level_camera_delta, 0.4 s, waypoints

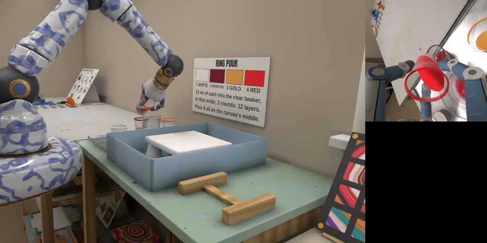R -145 146 1122, -44 62 65, 35 79 -51, 45, tips 0 -30 147, 27 16 147, -26 15 146. Base. Camera 290, 1 18 98, 100 -4 0

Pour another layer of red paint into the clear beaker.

R460514488469500480486t500509497i488493496m510493497 B500500500
